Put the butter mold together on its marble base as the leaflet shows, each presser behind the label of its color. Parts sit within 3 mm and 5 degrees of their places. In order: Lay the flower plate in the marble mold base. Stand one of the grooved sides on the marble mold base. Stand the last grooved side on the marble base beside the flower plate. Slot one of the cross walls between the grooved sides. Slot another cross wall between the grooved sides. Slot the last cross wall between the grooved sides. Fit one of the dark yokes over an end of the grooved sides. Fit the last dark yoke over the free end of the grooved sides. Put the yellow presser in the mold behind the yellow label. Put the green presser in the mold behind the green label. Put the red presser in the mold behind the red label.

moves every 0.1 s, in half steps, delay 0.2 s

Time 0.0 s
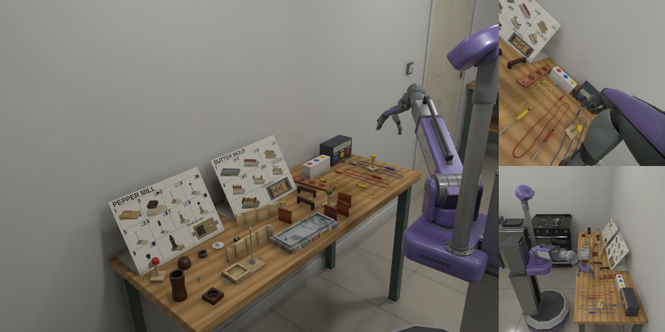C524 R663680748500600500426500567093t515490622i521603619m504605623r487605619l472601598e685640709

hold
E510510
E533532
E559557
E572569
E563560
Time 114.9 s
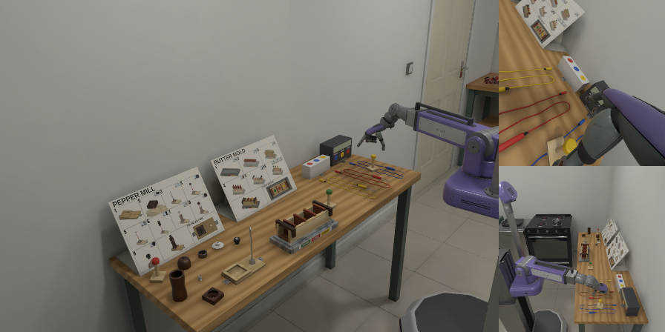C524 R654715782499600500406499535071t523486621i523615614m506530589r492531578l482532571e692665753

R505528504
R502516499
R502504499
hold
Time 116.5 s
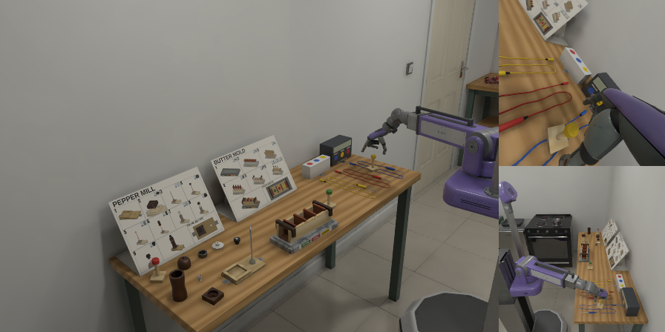C524 R658723785500600500406500533054t514500623i522602619m506537600r492531578l482532571e695671756

Rt500506500i499485503m500511509
Rt500504500i499485501m501512508
Rt500503500i499489501m500512508
Rt500503500i500495500m500513507
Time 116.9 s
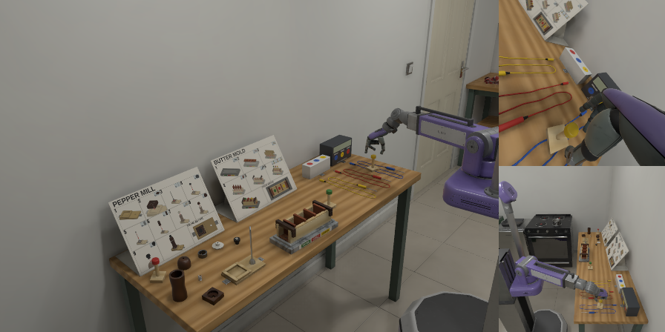C524 R658723785500600500406500533043t514509624i522586623m505548610r492531578l482532571e695671756

Rt501503500i500497500m499513506
Rt501505499m499514505
Rt501506498m499512504
R500502500m500509503
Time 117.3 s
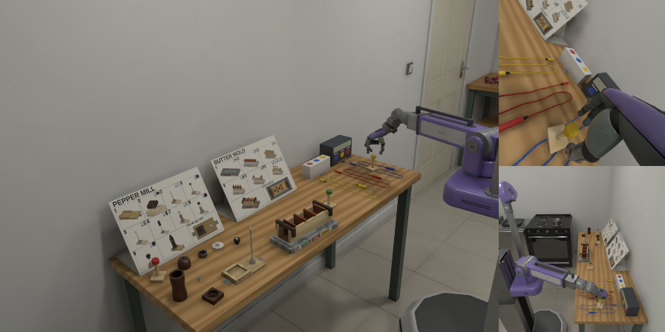C524 R658723785500600500406500533043t514513624i521577623m504565619r492531578l482532571e695671756

R500512500
R500524497
R500528497500498500500
R500524497
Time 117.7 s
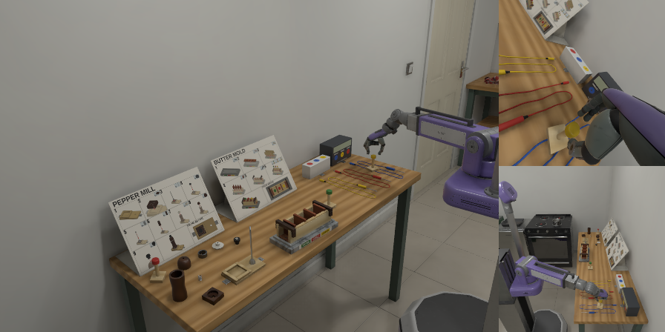C524 R658725785500600500406500533042t515519622i521577623m504576623r492531578l482532571e695672756

R500512500
hold
hold
hold
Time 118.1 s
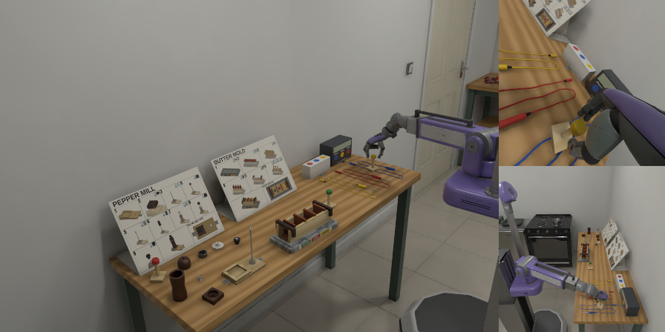C524 R657729785500600500405500533043t515519622i521577623m504576623r492531578l482532571e695677756

Rt500514500i500494500m500492501
hold
R502500499i500494500m500491500
Ri500494500
Ri500493500m500496499
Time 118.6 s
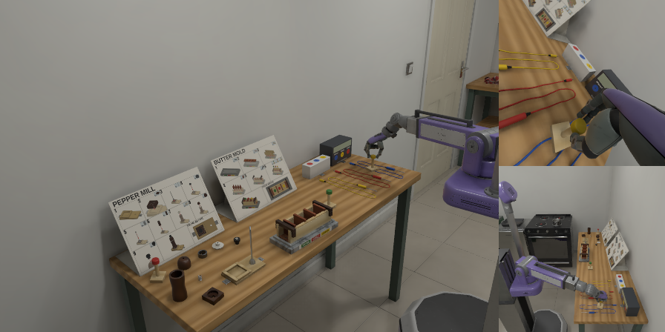C524 R657729785500600500405500533025t515530622i521571623m504569624r492531578l482532571e695677756

Rt500504499i500493499m500494498
Rt500506499i500488498m500493498
Rt500508498m499493498
Rt501511497i499490498
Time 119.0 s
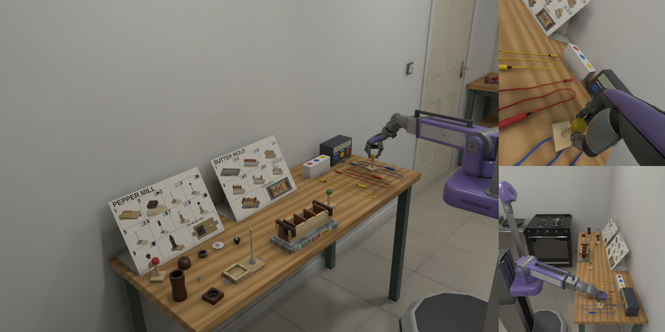C524 R657729785500600500405500533021t515530623i521567623m504565623r492531578l482532571e695677756

Rt501514495
hold
hold
R499482498
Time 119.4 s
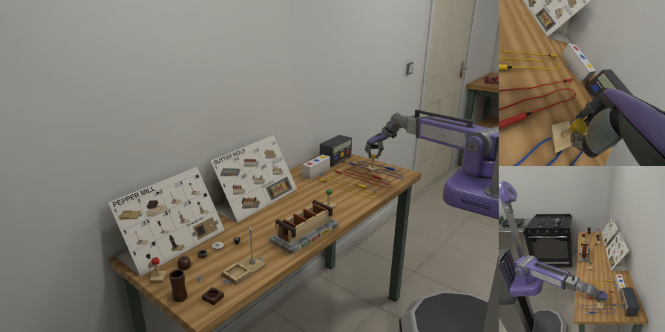C524 R657729785500600500405500533020t514530622i521566623m503563623r492531578l482532571e695677756

R497464495500502500500
R484456484500506500500
R466452470500512500500
R446458455500518500500
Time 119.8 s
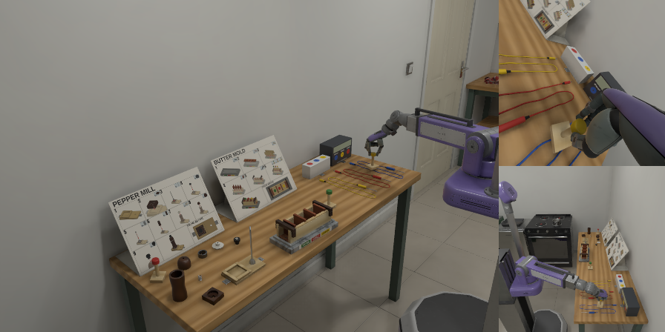C524 R656724784500600500406500534020t514530622i521566623m503563623r492531578l482532571e694674756

R430468447500520500500
R426478452500520500500
R434484459500518500500
R446488462501514502500
